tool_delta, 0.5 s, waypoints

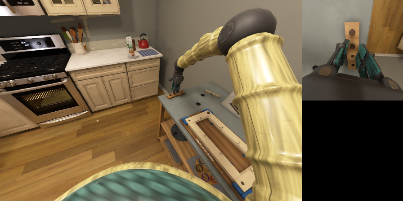R 215 545 728, 0 100 0, -14 0 99, 30. Base. Camera 618, 0 68 73, 100 0 0

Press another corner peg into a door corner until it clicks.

R499500514500500500500 B500500500
